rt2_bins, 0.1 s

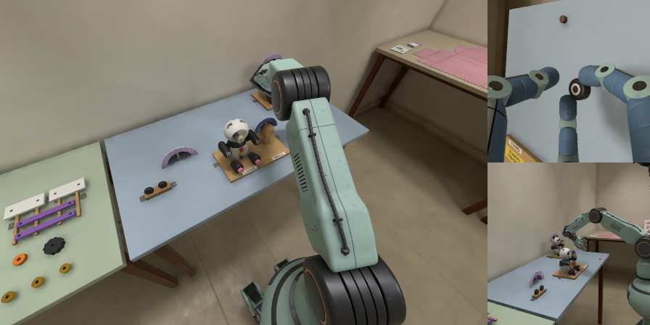R 485 -393 135, -40 -61 -68, 33 59 -73, 23, tips 0 -19 146, 17 9 146, -18 10 145. Base. Head -31 52. Camera 38 171 675, 53 -32 -79, -51 -86 0

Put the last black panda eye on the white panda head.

0 126 141 130 148 121 119 215 128 128 128 128 128 128 128 128 128 128 128 128 128 128
